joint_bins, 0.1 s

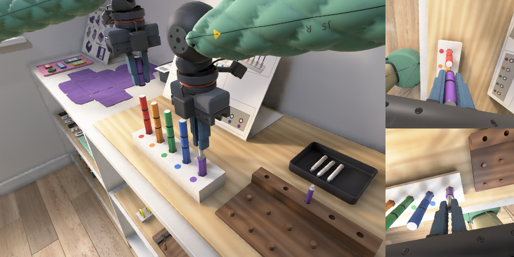R joints 117 16 -101 113 -67 78 -77, 574 139 141, 0 0 -100, -18 -98 0, 7. L joints 116 67 -95 120 108 -101 127, 616 351 217, 0 0 -100, 95 -31 0, 17. Torso joints 485. Camera 277 -103 435, 62 55 -56, 63 -78 -6

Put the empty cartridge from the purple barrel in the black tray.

130 129 131 126 132 132 126 1 128 128 128 128 128 128 128 27 129
